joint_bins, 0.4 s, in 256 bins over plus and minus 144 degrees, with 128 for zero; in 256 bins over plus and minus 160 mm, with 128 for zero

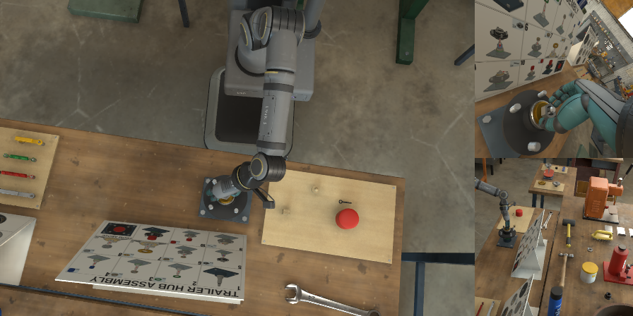R joints -23 25 -24 86 -28 64 86, 539 -62 124, 0 1 -100, 29 -96 -1, 33, tips 13 16 104, 18 62 105, 3 62 105. Torso joints 503. Base. Camera 685 -26 1172, -23 -1 -97, -8 100 1

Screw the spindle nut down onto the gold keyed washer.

147 120 140 138 151 107 71 105 128 130 128 128 128 128 128 128 128 128 128 128 128
